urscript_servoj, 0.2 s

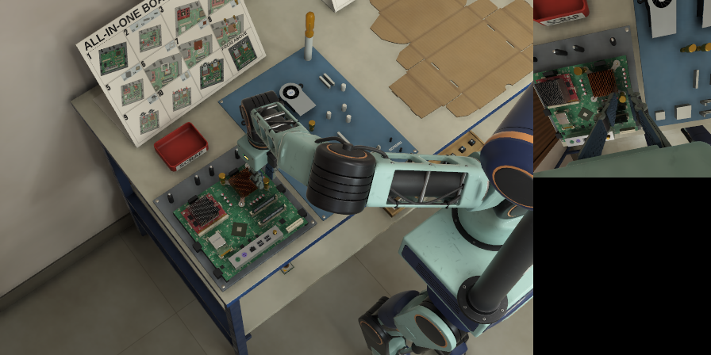R joints -72 60 -55 107 65 50 158, 443 238 75, 2 -1 -100, 8 -100 1, 25. Torso joints 431. Base. Camera -185 678 1521, 38 -27 -88, -61 -80 -2
servoj([-1.2480, 1.0554, -0.9597, 1.8738, 1.1412, 0.8757, 2.7534])
rq_move(210)
set_torso([0.431])
set_base([0.000, 0.000, 0.0000])

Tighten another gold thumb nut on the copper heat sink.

servoj([-1.2072, 1.0028, -0.8906, 1.8810, 1.0698, 0.8160, 2.3273])
rq_move(200)
set_torso([0.430])
set_base([0.000, 0.000, 0.0001])
